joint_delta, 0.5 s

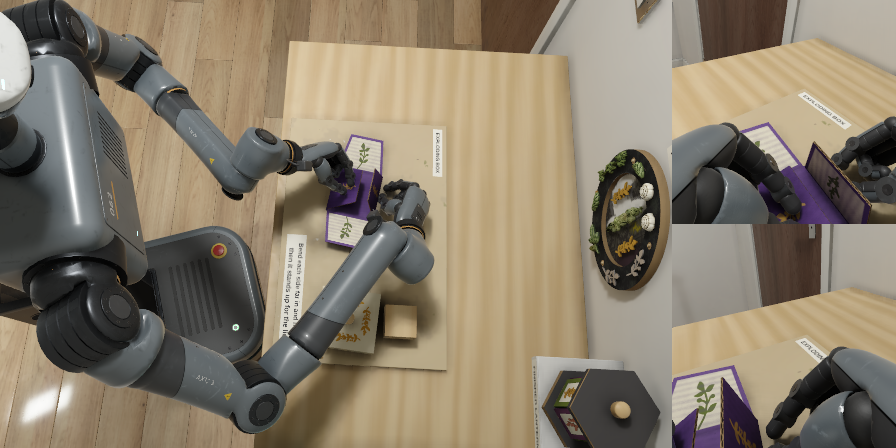R joints 28 33 -36 90 75 -50 11, 574 -26 29, -31 56 -77, 87 49 1, 0, tips 17 37 123, 24 56 125, 6 44 75, -13 40 67. L joints 10 27 -57 118 -17 -78 130, 490 8 58, 36 -57 -74, -68 -70 20, 0, tips 17 -36 123, 24 -57 124, 6 -44 75, -13 -40 66. Torso joints 666. Base. Camera 349 -399 1181, 9 28 -96, 97 -26 1

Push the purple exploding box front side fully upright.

R513501506489511491495500t502499501i500500500m500500500r500500500 L514495495438501547522501t500500500i500499500m500500500r500500500 B500500500
